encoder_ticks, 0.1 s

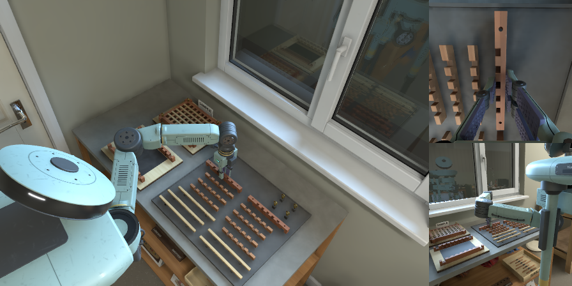R joints -64 101 89 96 79 90 -130, 737 143 42, 0 0 -100, 99 14 0, 15. Torso joints 618. Base. Camera 141 -542 1250, 41 52 -75, 81 -58 4
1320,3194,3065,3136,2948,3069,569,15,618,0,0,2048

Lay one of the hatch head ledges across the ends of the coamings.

1314,3212,3045,3133,2931,3085,583,0,618,0,0,2048
